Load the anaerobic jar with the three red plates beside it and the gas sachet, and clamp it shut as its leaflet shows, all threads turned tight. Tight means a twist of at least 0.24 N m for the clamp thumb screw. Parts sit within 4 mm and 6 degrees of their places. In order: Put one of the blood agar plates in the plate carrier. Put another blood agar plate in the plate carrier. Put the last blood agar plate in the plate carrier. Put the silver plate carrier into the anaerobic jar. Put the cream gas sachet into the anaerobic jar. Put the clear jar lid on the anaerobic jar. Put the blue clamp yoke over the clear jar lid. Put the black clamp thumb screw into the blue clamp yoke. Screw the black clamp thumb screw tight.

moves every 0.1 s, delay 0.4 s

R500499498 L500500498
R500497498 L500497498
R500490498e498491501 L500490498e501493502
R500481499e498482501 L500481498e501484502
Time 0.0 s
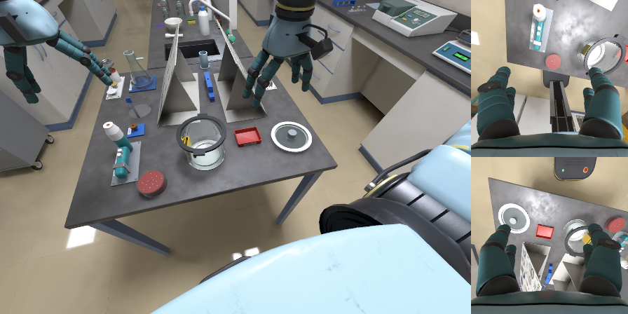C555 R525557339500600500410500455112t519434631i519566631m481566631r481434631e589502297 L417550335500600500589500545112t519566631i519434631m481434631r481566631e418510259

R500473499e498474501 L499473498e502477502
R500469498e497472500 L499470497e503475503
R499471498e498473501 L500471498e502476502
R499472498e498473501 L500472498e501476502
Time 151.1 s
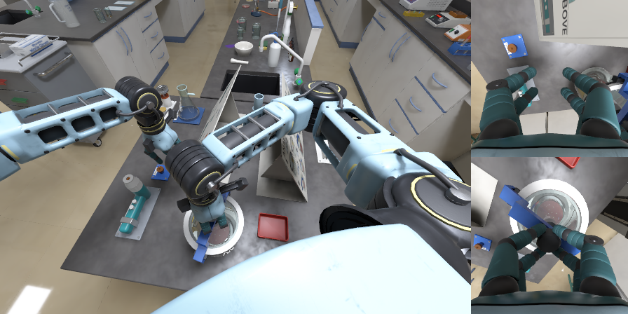C554 R486610287500600500538500407008t520488628i519512628m481510628r481489629e548562331 L451610331500600500595500468037t518527631i519473631m481473631r481527631e409543269

R500503500500502500500
R500504500
R500506500500503500500
R500508500500503500500
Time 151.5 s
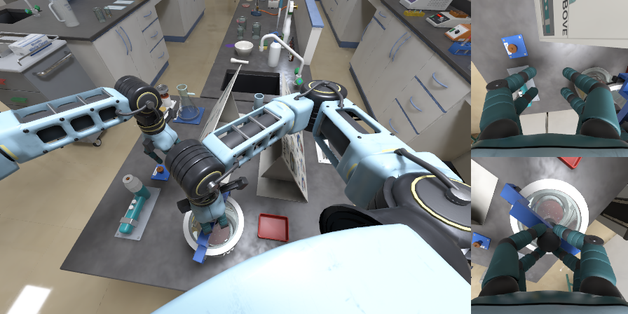C555 R487609286499600500539500408008t520488628i519513629m481510628r481489629e548562331 L451610330500600500595500469037t518527631i519473631m481473631r481527631e409543268

R500508500500504500500
R500508500500505500500
R500508500500505500500
R500508500500505500500
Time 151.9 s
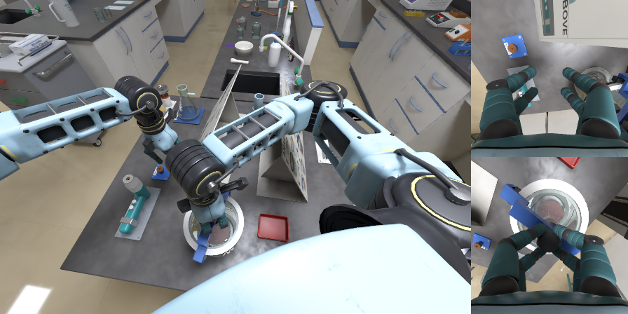C555 R486610287499600500538500407008t520488628i519512629m481510628r481489629e548562331 L451610330500600500595500469037t518527631i519473631m481473631r481527631e409543268

hold
hold
hold
R500504500t499513494i500480490m500481490r500520490
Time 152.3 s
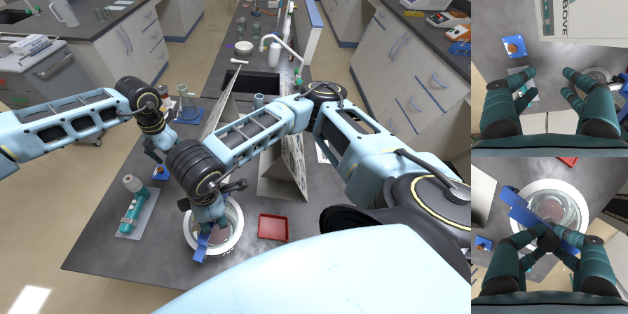C555 R486610287499600500535501406008t520488628i519512628m481510628r481489629e548563331 L451610331500600500595500469037t518527631i519473631m481473631r481527631e409543268

R500501500t500501499i500498499m500498499r500502499
R500500500t500498500i500502500m500502500r500498500
Rt500496500i500503500m500503500r500496500
R500500500t499490501i500509501m500511501r500489501
R500498500t499487502i500512502m500514502r500485502
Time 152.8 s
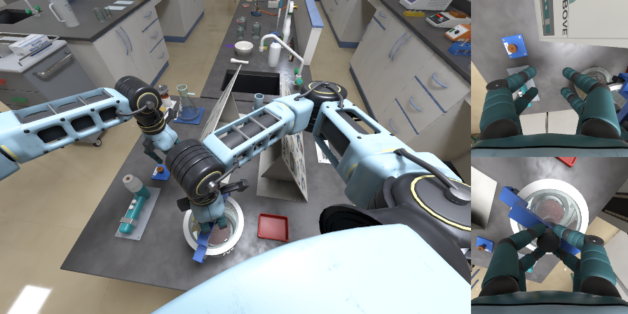C555 R486610287499600500533500406009t520487629i519513629m481511629r481488629e548563331 L451610331500600500595500469037t518527631i519473631m481473631r481527631e409543268

R501493500t498489502i500513502m500515502r500485502
R501486499t499495501i500506501m500507501r500493501
R500475498t499499501
R500465498i500499500r500501500e496477503
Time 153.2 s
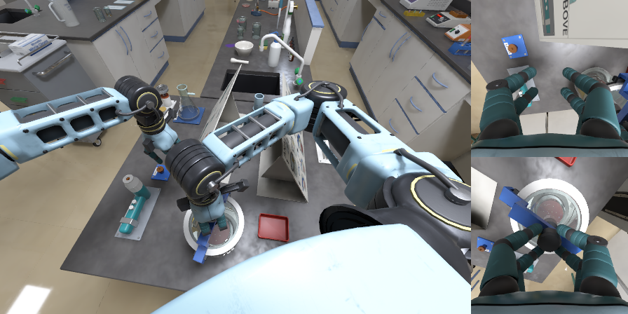C555 R487609287499600500532500405024t520480629i519520629m481518629r481482629e548562331 L451610330500600500595500469037t518527631i519473631m481473631r481527631e409542268

R500457499e494465502
R500455499e497459503
R500460499e499459500
R500469498
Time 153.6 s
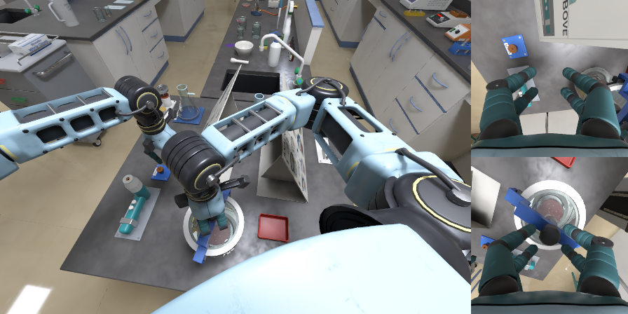C555 R487603286499600500532500405039t519473631i519528631m481527631r481472631e547560331 L451610330500600500595500469037t518527631i519473631m481473631r481527631e409542268

R500482499
hold
R500497499
hold
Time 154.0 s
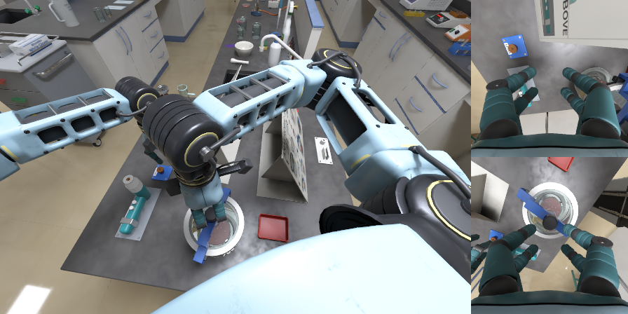C555 R487591287499600501532501405038t519473631i519527631m481527631r481473631e546548332 L452611330500600500595500469037t518527631i519473631m481473631r481527631e409543268

hold
hold
hold
hold
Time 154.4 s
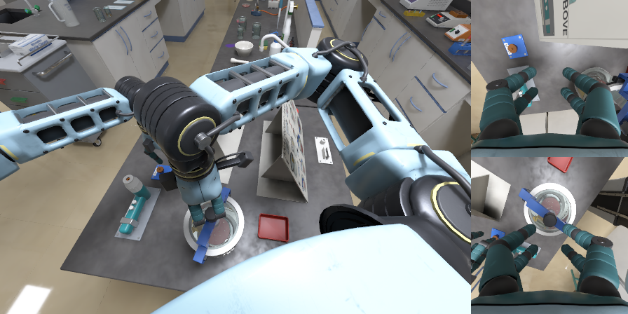C555 R487586287499600500532500405038t519473631i519527631m481527631r481473631e546544332 L452610330500600500595500469037t518527631i519473631m481473631r481527631e409543268

hold
hold
hold
hold
